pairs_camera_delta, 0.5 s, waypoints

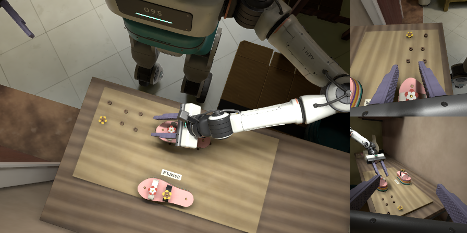R -463 -189 779, 65 76 5, -76 65 0, 128. L -60 33 930, -71 3 71, 12 -98 17, 46. Base. Camera 1072, -1 -16 -99

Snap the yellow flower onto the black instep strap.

R: position x=+0 y=+0 z=+0 | L: position x=-177 y=-21 z=+75 rotation rx=+0.5 ry=+4.0 rz=+22.9
